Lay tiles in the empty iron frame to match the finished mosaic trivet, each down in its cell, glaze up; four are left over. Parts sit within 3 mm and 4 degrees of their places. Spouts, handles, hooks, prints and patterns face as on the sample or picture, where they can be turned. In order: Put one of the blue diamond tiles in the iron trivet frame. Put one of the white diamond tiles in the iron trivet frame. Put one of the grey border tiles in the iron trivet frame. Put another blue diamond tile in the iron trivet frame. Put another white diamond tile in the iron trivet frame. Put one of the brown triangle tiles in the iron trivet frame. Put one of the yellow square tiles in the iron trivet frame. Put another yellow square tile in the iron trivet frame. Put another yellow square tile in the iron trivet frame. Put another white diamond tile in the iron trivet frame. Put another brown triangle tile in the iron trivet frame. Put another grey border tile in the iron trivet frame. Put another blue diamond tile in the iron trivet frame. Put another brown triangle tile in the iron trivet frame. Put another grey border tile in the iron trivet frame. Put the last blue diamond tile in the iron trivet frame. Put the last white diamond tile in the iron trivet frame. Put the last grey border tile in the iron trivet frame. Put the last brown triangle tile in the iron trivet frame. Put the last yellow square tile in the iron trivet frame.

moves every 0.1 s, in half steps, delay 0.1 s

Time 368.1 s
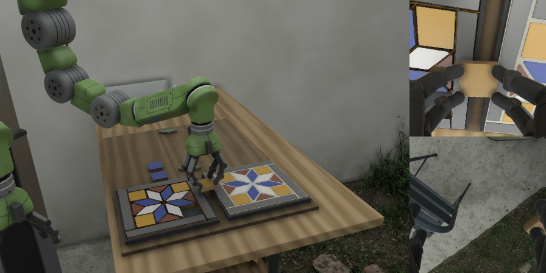C525 R407625393500600500549500587126t518426647i518574647m482574647r482426647e352590440 L493641484500600500592500540030t519523646i518477646m482476646r482525646e426596518

L461508421500510500500t500479491i500532485m500532485r500466484
L471506442498510501500
L481506465
L491502485497502499500
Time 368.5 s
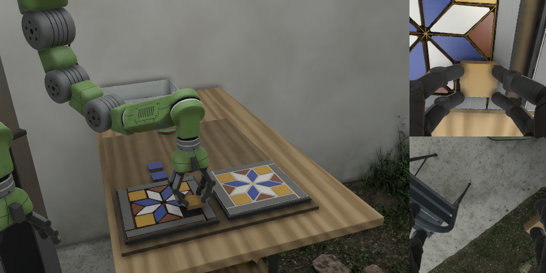C525 R407625393500600500549500587126t518426647i518574647m482574647r482426647e352590440 L486643467500600501595500532030t519523646i518477646m482476646r482525646e424596511

hold
L499498503
hold
hold
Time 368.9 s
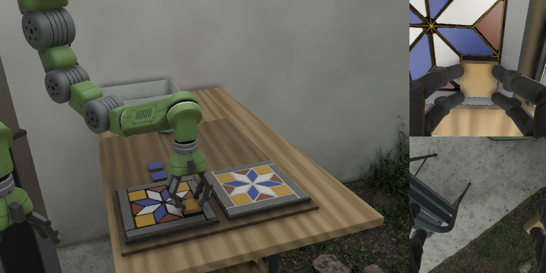C525 R407625393500600500549500587126t518426647i518574647m482574647r482426647e352590440 L485643465500600500595500531030t519523646i518477646m482476646r482525646e424596510

hold
L499498503
hold
L499498503
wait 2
L498508501
L498518501
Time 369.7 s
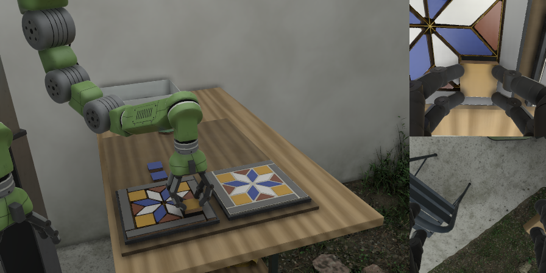C525 R407625393500600500549500587126t518426647i518574647m482574647r482426647e352590440 L485643465500600500595500531030t519523646i518477646m482476646r482525646e424596510

L497520502
L498514501
L498506501
hold
